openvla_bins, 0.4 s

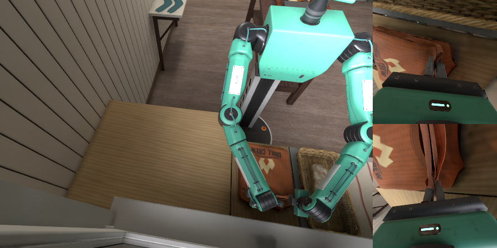R 331 347 941, 7 19 98, -14 97 -18, 7. L 525 376 921, 6 19 98, -14 97 -18, 8. Base. Camera 1871, -1 -51 -86

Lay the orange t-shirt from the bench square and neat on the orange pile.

128 129 128 128 128 128 110 127 128 128 128 128 128 53 128 128 128
